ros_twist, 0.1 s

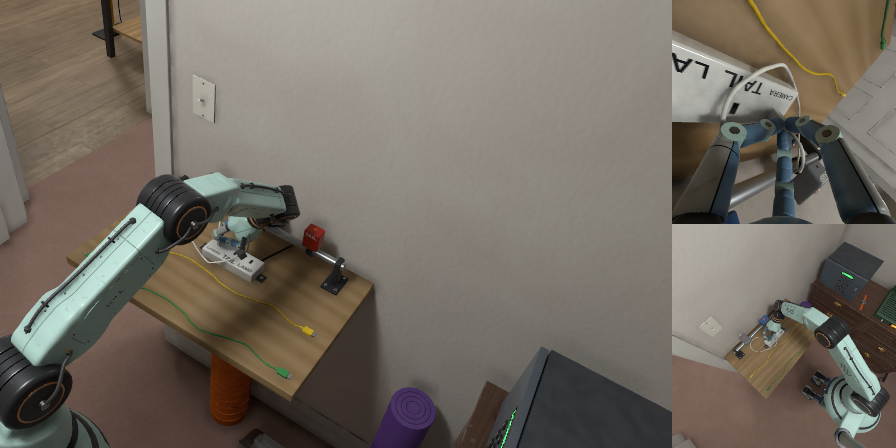R 584 61 63, -6 63 -78, -4 78 63, 3, tips 0 -9 144, 7 5 147, -10 6 147. Base. Camera -295 -591 1150, 69 27 -67, 49 -85 16

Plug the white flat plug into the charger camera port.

twist: {linear: {x: 0.001, y: 0.000, z: 0.014}, angular: {x: 0.00, y: 0.00, z: 0.00}}
gripper: {position: 0.000}
thumb: {thumb_x: 0.000, thumb_y: 0.000, thumb_z: 0.000}
index: {index_x: 0.000, index_y: 0.000, index_z: 0.000}
middle: {middle_x: 0.000, middle_y: 0.000, middle_z: 0.000}
cmd_vel: {linear: {x: 0.000, y: 0.000}, angular: {z: 0.00}}
